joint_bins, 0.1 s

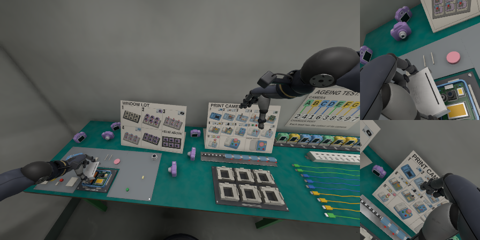R joints -4 119 20 126 94 -58 50, 451 -308 387, 0 0 -100, 100 0 0, 96, tips 15 -12 123, 21 106 124, 4 106 125, -13 107 122, -28 104 102. L joints 74 84 -104 108 52 -30 51, 477 404 78, 0 -12 -99, -100 -4 1, 52, tips 16 -1 125, 16 -92 126, 7 -45 62, -10 -42 56, -22 -42 51. Torso joints 741. Base. Camera 135 -9 658, 76 -8 -65, -11 -99 0

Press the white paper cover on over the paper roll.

128 128 128 128 128 128 128 255 128 128 128 128 128 128 128 128 128 128 128 128 128 128 128 129 129 126 121 163 134 82 99 128 128 128 128 128 128 128 128 128 128 128 128 128 128 128 128 128 128 128
